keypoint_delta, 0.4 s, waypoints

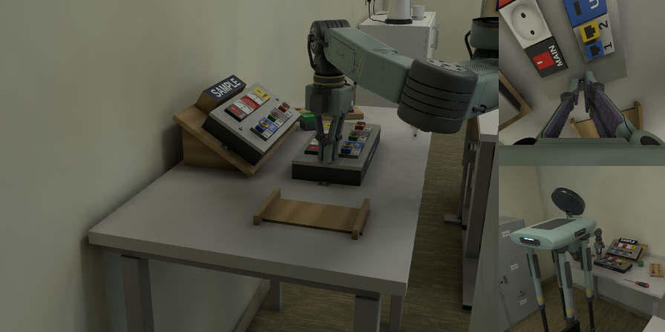R 160 402 1149, 0 100 0, 77 -1 -64, 8. Base. Camera 464, -1 35 94, 100 1 0

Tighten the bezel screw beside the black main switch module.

R499500506521500502475500497 B500500500
